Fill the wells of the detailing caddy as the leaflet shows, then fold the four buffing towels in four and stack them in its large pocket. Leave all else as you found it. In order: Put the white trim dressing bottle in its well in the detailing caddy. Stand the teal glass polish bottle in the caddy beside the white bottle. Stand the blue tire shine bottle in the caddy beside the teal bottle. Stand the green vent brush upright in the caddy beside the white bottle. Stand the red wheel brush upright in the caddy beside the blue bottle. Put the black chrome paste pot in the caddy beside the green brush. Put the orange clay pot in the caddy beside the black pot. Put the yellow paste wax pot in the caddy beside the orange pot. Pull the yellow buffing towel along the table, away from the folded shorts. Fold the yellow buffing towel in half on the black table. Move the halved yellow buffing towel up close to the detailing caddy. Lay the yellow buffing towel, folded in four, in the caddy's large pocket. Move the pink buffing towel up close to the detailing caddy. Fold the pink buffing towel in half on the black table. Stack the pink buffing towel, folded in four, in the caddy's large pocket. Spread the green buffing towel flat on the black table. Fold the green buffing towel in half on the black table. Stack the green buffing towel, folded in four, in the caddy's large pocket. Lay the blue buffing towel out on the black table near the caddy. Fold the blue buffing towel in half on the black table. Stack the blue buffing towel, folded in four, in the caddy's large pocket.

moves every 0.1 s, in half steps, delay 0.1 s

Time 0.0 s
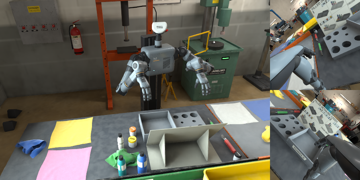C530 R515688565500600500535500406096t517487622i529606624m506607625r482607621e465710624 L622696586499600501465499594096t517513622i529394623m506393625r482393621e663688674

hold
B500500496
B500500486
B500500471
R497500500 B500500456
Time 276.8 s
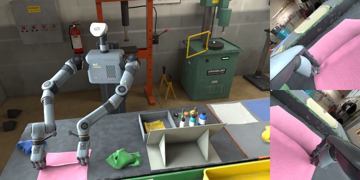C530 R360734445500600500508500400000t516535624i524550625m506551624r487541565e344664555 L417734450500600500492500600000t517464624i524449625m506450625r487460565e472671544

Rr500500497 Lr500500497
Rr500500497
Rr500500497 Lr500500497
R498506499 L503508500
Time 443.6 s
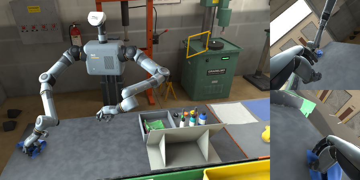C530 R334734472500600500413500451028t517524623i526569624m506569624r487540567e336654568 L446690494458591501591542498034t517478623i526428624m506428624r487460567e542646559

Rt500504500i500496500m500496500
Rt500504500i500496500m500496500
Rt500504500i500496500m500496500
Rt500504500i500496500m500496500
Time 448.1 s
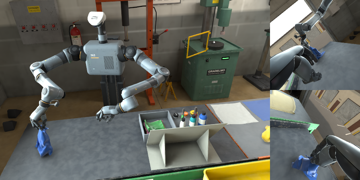C530 R356687478500600500429500430000t516538624i524552625m506550625r486543556e324635572 L446690494458591501591542498034t517478623i526428624m506428624r487460567e542646559

R526446516500484500500
R526446518500484500500
R526446518502486501500
R527444517503486500500
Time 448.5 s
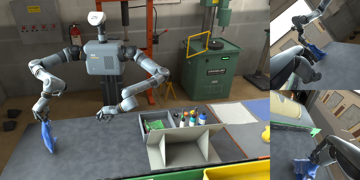C530 R362675482500600499437499422000t516538624i524552625m506550625r486543556e321630574 L446690494458591501591542498034t517478623i526428624m506428624r487460567e542646559

R527446517501484498500
R527448517500484500500e495474503
R526446516500484500500e496472502
R527444517500484500500
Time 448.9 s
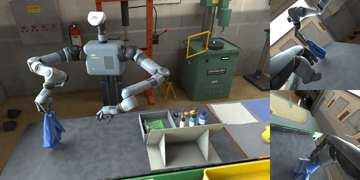C530 R368664485500600500447500415000t516538624i524552625m506550625r486543556e320626575 L446690494458591501591542498034t517478623i526428624m506428624r487460567e542646559

R527444517500484500500
R527446517501484498500
R526446516501484498500
R526446518502484501500
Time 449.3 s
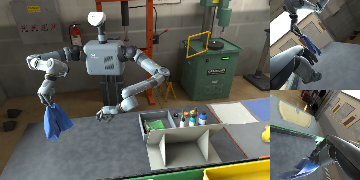C530 R374652489500600500457500409000t516538624i524552625m506550625r486543556e320621575 L446690494458591501591542498034t517478623i526428624m506428624r487460567e542646559

R526446518502486501500
R526448516500486500500
R524452514500486500500
R517464511500490500500
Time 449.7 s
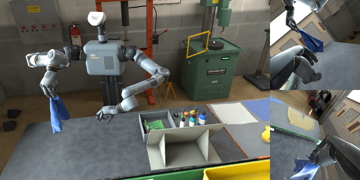C530 R380640493500600500468500405000t516538624i524552625m506550625r486543556e321617574 L446690494458591501591542498034t517478623i526428624m506428624r487460567e542646559

R512476507501492498500
Re499492502
hold
hold
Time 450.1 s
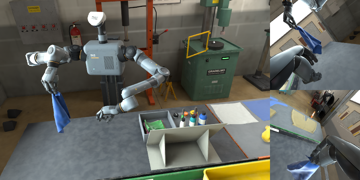C530 R382636494500600501472501404000t516538624i524552625m506550625r486543556e321615574 L446690494458591501591542498034t517478623i526428624m506428624r487460567e542646559

hold
hold
hold
hold
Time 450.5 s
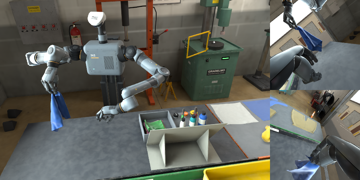C530 R382636494500600501472501404000t516538624i524552625m506550625r486543556e321615574 L446690494458591501591542498034t517478623i526428624m506428624r487460567e542646559

hold
hold
hold
hold
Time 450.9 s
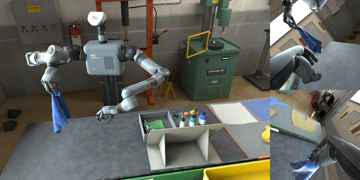C530 R382636494500600501472501404000t516538624i524552625m506550625r486543556e321615574 L446690494458591501591542498034t517478623i526428624m506428624r487460567e542646559

hold
hold
hold
hold
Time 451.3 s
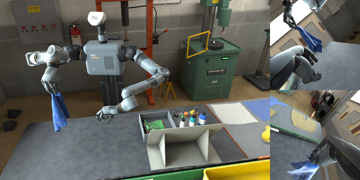C530 R382636494500600501472501404000t516538624i524552625m506550625r486543556e321615574 L446690494458591501591542498034t517478623i526428624m506428624r487460567e542646559

hold
hold
hold
hold
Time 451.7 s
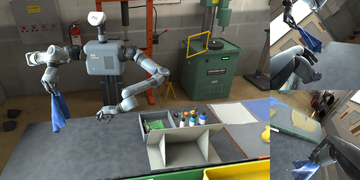C530 R382636494500600501472501404000t516538624i524552625m506550625r486543556e321615574 L446690494458591501591542498034t517478623i526428624m506428624r487460567e542646559

hold
hold
hold
hold
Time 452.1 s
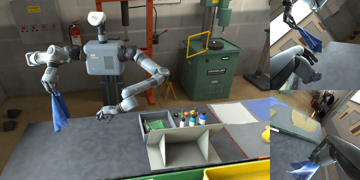C530 R382636494500600501472501404000t516538624i524552625m506550625r486543556e321615574 L446690494458591501591542498034t517478623i526428624m506428624r487460567e542646559

hold
hold
hold
hold
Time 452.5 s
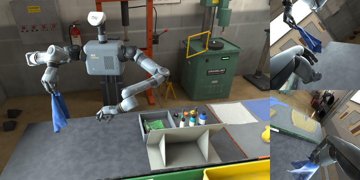C530 R382636494500600501472501404000t516538624i524552625m506550625r486543556e321615574 L446690494458591501591542498034t517478623i526428624m506428624r487460567e542646559

hold
hold
hold
hold
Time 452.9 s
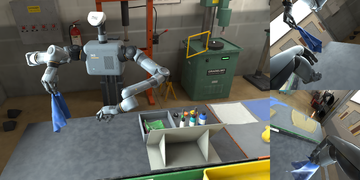C530 R382636494500600501472501404000t516538624i524552625m506550625r486543556e321615574 L446690494458591501591542498034t517478623i526428624m506428624r487460567e542646559

hold
hold
hold
hold
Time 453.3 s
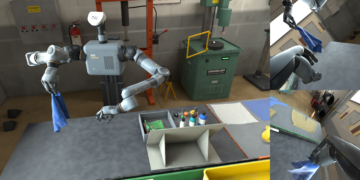C530 R382636494500600501472501404000t516538624i524552625m506550625r486543556e321615574 L446690494458591501591542498034t517478623i526428624m506428624r487460567e542646559

hold
hold
hold
hold
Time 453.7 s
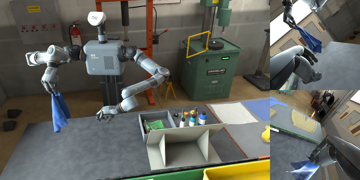C530 R382636494500600501472501404000t516538624i524552625m506550625r486543556e321615574 L446690494458591501591542498034t517478623i526428624m506428624r487460567e542646559

hold
hold
hold
hold
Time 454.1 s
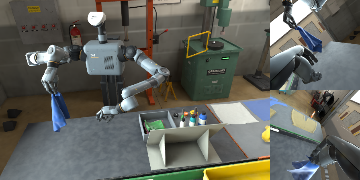C530 R382636494500600501472501404000t516538624i524552625m506550625r486543556e321615574 L446690494458591501591542498034t517478623i526428624m506428624r487460567e542646559

hold
hold
hold
hold
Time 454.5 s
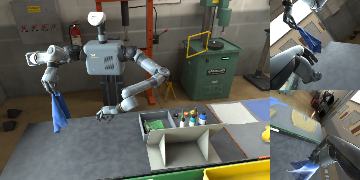C530 R382636494500600501472501404000t516538624i524552625m506550625r486543556e321615574 L446690494458591501591542498034t517478623i526428624m506428624r487460567e542646559

hold
hold
hold
hold
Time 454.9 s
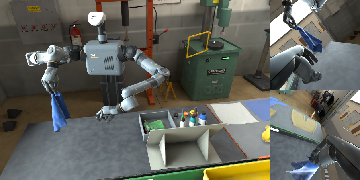C530 R382636494500600501472501404000t516538624i524552625m506550625r486543556e321615574 L446690494458591501591542498034t517478623i526428624m506428624r487460567e542646559

B500500501
B500500509
B500500524
R503498500499500502500 L503500500 B500500541
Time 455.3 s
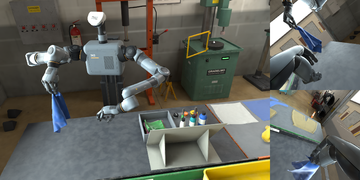C530 R384636493500600501474501404000t516538624i524552625m506550625r486543556e321615573 L448690494458591500591542500034t517478623i526428624m506428624r487460567e543646560

R507498501 L507500501 B500500555
B500500564
R507498501 B500500569
B500500569
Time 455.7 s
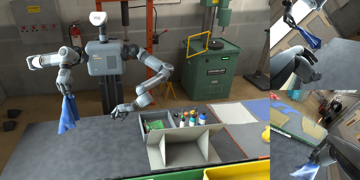C530 R409636486500600500490500400000t516538624i524552625m506550625r486543556e331615556 L472690498459591493590542515034t517478623i526428624m506428624r487460567e552646577

L499498502 B500500566
R497500500 B500500557
B500500546
R497500500 B500500532
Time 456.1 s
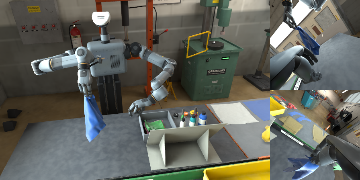C530 R437636483500600500509500400000t516538624i524552625m506550625r486543556e349615536 L496690507460591485585542531034t517478623i526428624m506428624r487460567e561646601

L496500499 B500500516
R493500499 L494500498500500500500
hold
hold
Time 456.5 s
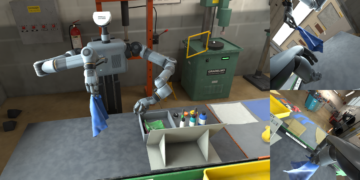C530 R443636483500600500514500401000t516538624i524552625m506550625r486543556e355615531 L502690509461591483583542535034t517478623i526428624m506428624r487460567e562647608

hold
hold
hold
hold
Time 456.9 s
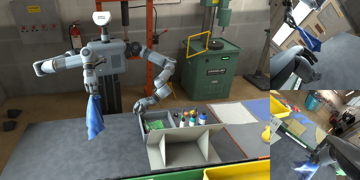C530 R442636483500600500513500401000t516538624i524552625m506550625r486543556e354615531 L501690509461591484584542535034t517478623i526428624m506428624r487460567e562647608

hold
hold
hold
hold
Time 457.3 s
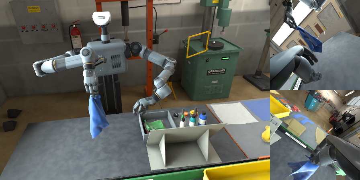C530 R442636483500600500513500401000t516538624i524552625m506550625r486543556e354615531 L501690509461591484584542535034t517478623i526428624m506428624r487460567e562647608

hold
hold
hold
hold
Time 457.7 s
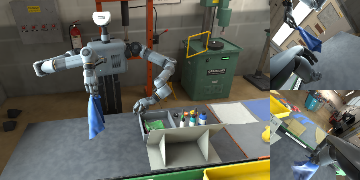C530 R442636483500600500514500401000t516538624i524552625m506550625r486543556e354615531 L501690509461591484584542535034t517478623i526428624m506428624r487460567e562647608

hold
hold
hold
hold
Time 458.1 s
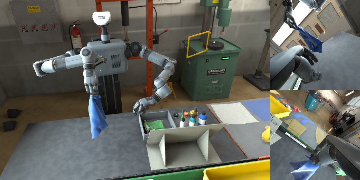C530 R442636483500600500514500401000t516538624i524552625m506550625r486543556e354615531 L501690509461591484584542535034t517478623i526428624m506428624r487460567e562647608

hold
hold
hold
hold
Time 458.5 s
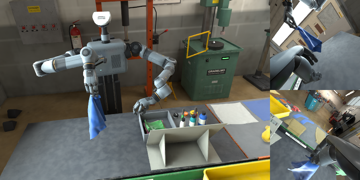C530 R442636483500600500514500401000t516538624i524552625m506550625r486543556e354615531 L501690509461591484584542535034t517478623i526428624m506428624r487460567e562647608

hold
hold
hold
hold
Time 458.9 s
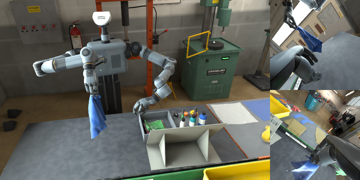C530 R442636483500600500514500401000t516538624i524552625m506550625r486543556e354615531 L501690509461591484584542535034t517478623i526428624m506428624r487460567e562647608

hold
hold
hold
hold
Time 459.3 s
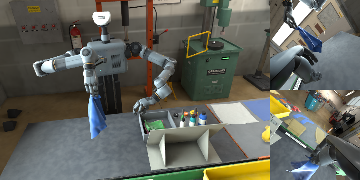C530 R442636483500600500514500401000t516538624i524552625m506550625r486543556e354615531 L501690509461591484584542535034t517478623i526428624m506428624r487460567e562647608

hold
hold
hold
hold
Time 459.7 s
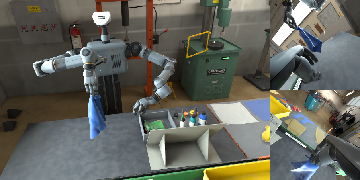C530 R442636483500600500514500401000t516538624i524552625m506550625r486543556e354615531 L501690509461591484584542535034t517478623i526428624m506428624r487460567e562647608

hold
hold
hold
L496498499500496503500t500498500m500501500
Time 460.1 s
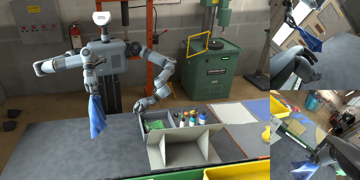C530 R442636483500600500514500401000t516538624i524552625m506550625r486543556e354615531 L501690509461591484584542535034t517478623i526428624m506428624r487460567e562647608

L491498498503492505500t500494499i500502500m500503499r500499498
L483498496507486511500t500498500i500501500m500501500r500500499
L477498494509480515500t500501500
L472496493510478516500r500500501
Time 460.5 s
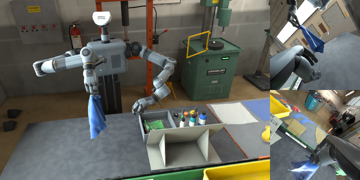C530 R442636483500600500514500401000t516538624i524552625m506550625r486543556e354615531 L498689508457589484578546543029t517475623i526429624m506429624r487460566e562647608

L471496492509476517500
L471496492509474517500
L471496495509474517500
L471496495509476517500
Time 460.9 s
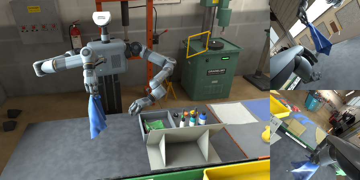C530 R442636483500600500514500401000t516538624i524552625m506550625r486543556e354615531 L492688506449584482562551560032t517477623i526429624m506429624r487460567e562648610

L471496492509476517500e507482498
L471496492510474516500
L473498492510474516500
L481500492507478513500e503482493
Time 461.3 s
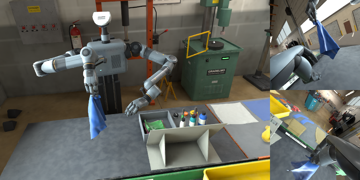C530 R442636483500600500514500401000t516538624i524552625m506550625r486543556e354615531 L485687504443579478543552574032t517477623i526429624m506429624r487460567e564644610

L477496497506486512500e495518503
L473494502506488512500
L477496497506484512500
L479498494509478515500
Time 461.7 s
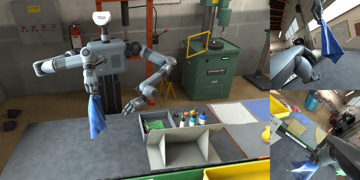C530 R442636483500600500514500401000t516538624i524552625m506550625r486543556e354614531 L480686504439575475529551581032t517477623i526429624m506429624r487460567e563647610

L478496493509474517500
L476496491509472517500
L473498492509472517500
L472498490509474517500
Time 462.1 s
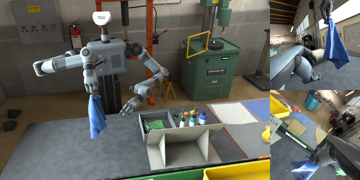C530 R442636483500600500514500401000t516538624i524552625m506550625r486543556e354615531 L474685502434569469507547588032t517477623i526429624m506429624r487460567e549672618

L471496492509474517500
L471496492510474516500
L471498495510474516500
L469498493509474517500
